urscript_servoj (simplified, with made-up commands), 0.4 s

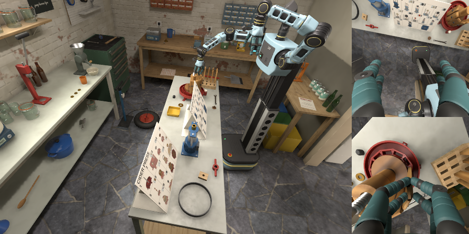R joints 90 33 -115 67 -80 67 -13, 572 -236 218, 1 0 -100, -71 -71 -1, 0, tips 19 -6 129, 19 7 129, -19 12 131, -19 -11 131. L joints -4 140 35 97 -35 102 -58, 369 259 645, 0 0 -100, 0 -100 0, 112, tips 19 66 131, 19 -66 131, -19 -66 131, -19 66 131. Torso joints 923. Base. Camera 875 1337 1022, -5 -75 -66, -100 2 6
right: servoj([1.5769, 0.5780, -2.0040, 1.1770, -1.3943, 1.1689, -0.2211])
right: rq_move(255)
right: set_thumb([0.019, -0.006, 0.129])
right: set_index([0.019, 0.007, 0.129])
right: set_middle([-0.019, 0.012, 0.131])
right: set_ring([-0.019, -0.011, 0.131])
left: servoj([-0.0701, 2.4404, 0.6150, 1.7002, -0.6187, 1.7843, -1.0102])
left: rq_move(0)
left: set_thumb([0.019, 0.066, 0.131])
left: set_index([0.019, -0.066, 0.131])
left: set_middle([-0.019, -0.066, 0.131])
left: set_ring([-0.019, 0.066, 0.131])
set_torso([0.923])
set_base([0.000, 0.000, 0.0000])

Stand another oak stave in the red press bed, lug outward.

right: servoj([1.5646, 0.5732, -2.0049, 1.1666, -1.3970, 1.1588, -0.2251])
right: set_thumb([0.018, -0.003, 0.128])
right: set_index([0.019, -0.001, 0.126])
right: set_middle([-0.019, 0.001, 0.126])
right: set_ring([-0.019, 0.001, 0.126])
set_base([0.000, 0.000, -0.0002])
